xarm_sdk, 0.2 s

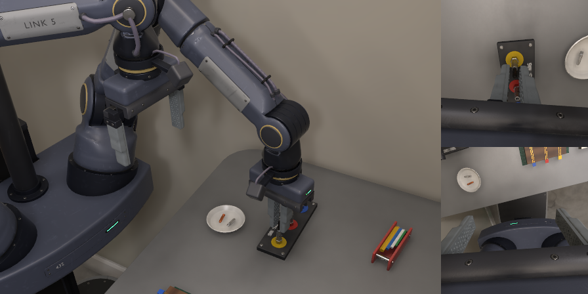R 375 40 304, 0 0 -100, 0 -100 0, 110. L 510 208 65, 0 0 -100, -100 1 0, 13. Camera 899 -397 782, -53 60 -60, 77 63 -4
right.set_servo_cartesian([374.8, 40.5, 304.1, 180.0, 0.1, 0.0])
right.set_gripper_position(850)
left.set_servo_cartesian([509.7, 207.7, 65.4, 179.8, 0.0, -90.4])
left.set_gripper_position(98)

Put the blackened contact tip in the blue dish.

right.set_servo_cartesian([374.9, 40.6, 304.1, 180.0, 0.0, 0.0])
left.set_servo_cartesian([509.7, 208.3, 64.5, 179.8, -0.1, -117.9])
